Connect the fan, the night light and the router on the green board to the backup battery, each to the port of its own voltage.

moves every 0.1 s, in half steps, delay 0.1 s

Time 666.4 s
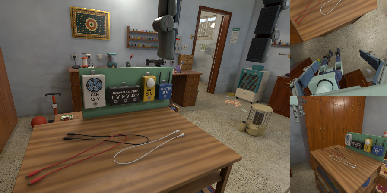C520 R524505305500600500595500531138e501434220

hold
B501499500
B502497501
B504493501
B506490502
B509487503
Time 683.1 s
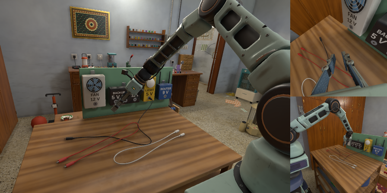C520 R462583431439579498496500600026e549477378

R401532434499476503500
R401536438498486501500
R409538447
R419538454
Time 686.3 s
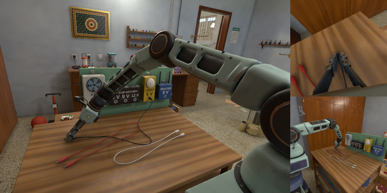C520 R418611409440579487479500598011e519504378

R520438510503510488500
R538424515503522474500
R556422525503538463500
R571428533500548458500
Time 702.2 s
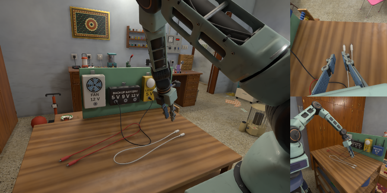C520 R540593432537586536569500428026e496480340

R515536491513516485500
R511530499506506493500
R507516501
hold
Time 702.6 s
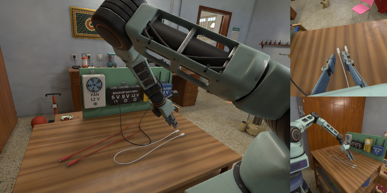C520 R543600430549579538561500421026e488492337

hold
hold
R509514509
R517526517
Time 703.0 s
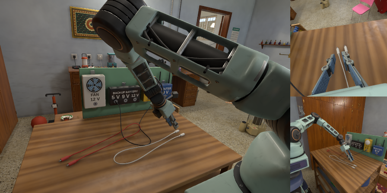C520 R544601431549579538561500421026e489492338

R517532518
R515534517
R513532514
R512526512
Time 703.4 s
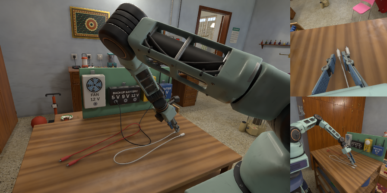C520 R548609434549579537561500421026e490497344

R510518508
R507512506
hold
hold
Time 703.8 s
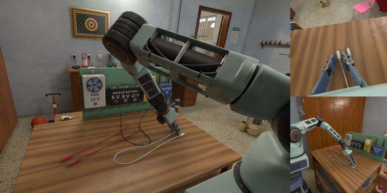C520 R549612436549579537561500421026e491499347

R500500500500498500474
hold
hold
hold
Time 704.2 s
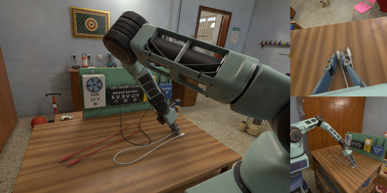C520 R549612436548579538562500421012e491499347

hold
hold
hold
hold
R497478499
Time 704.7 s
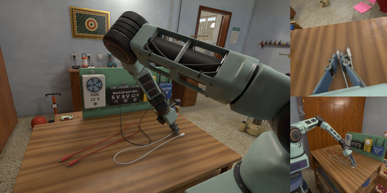C520 R549612436548579538562500421011e491499347

R491456500498498501500
R476434500492488510500
R459424501482476519500
R440426504472462524500
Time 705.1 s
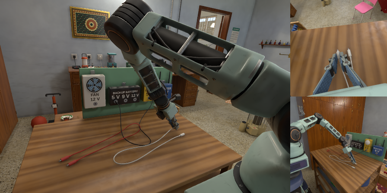C520 R545601436542583538567500426011e498481346

R420432508468450526500
R406442515470440521500e598420525
R396454517475434514500
R388470521485432507500
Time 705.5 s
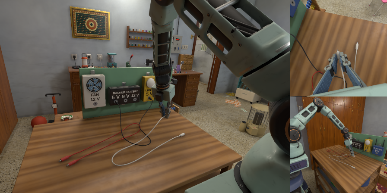C520 R527587438514595528590499457011e518463351

R389484527499432503500
R391496535513434500500
R393504541526436503500
R397510548534440506500
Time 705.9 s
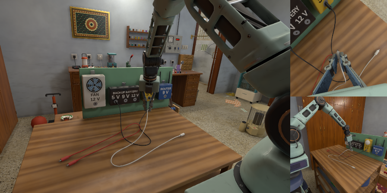C520 R503584445498594534600500507011e521463354

R409514551538450511500
R424514555535462513500
R441510554527472512500
R459506545517484508500
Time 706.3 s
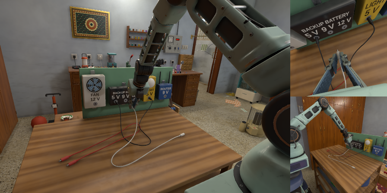C520 R485587456478582552592499540011e527468363

R476504533
R488502517
R498502505
hold
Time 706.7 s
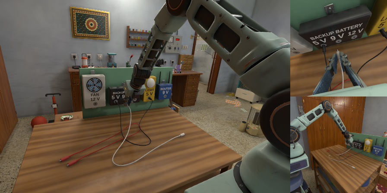C520 R480587462473579555590500544011e527471366

hold
R501498511
R502496523500498500500
R504494527
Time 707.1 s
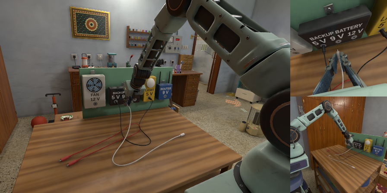C520 R480587464473579555590500544011e528472367

R504494527500498500500
R500496520500498500500
R496500515
R492500512
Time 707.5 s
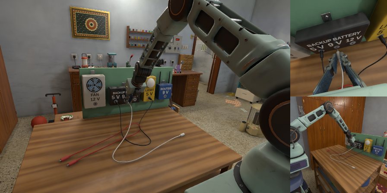C520 R481586469472579554589500546011e529475370

R492498512
R493498514
R492500515
R491498519
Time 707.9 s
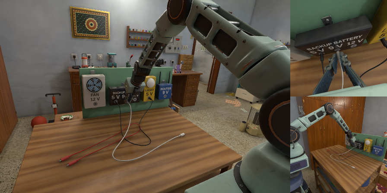C520 R479586471472580554589500546011e528477371

R490496522
R488494526
R488494526
hold
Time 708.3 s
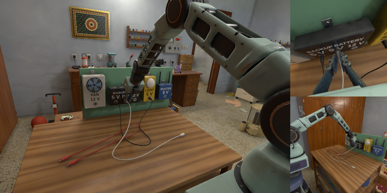C520 R478586473473581552589500546011e527479371

hold
R493498514
R497500508
R501502502
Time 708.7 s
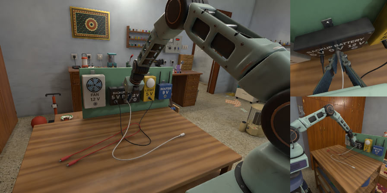C520 R478586473473581553589500546011e527478371

R502502499
R502500499
R502500499
hold
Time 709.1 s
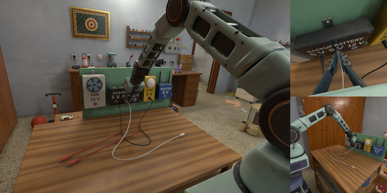C520 R478586473472579554589500546011e528477371

hold
R502500499500500500514
hold
hold
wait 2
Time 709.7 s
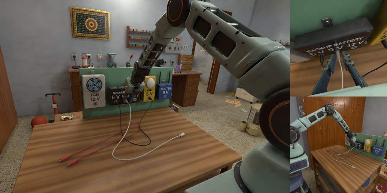C520 R479586472472579554589500546026e528477371

hold
R504494489
R514486474
R532478454500506500500
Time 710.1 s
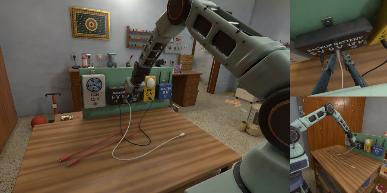C520 R480585470472579554589500546026e529474369

R549474435500518500500
R563478422500532500500
R581486414501546502500
R591494416501558502500
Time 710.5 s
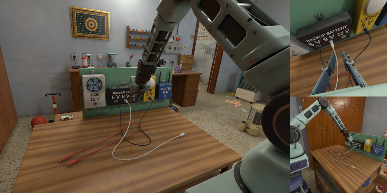C520 R494580453484579560597500525026e523461353

R593500424502562499500
R592506431504564498500
R595514434503568497500
R599522434503570497500
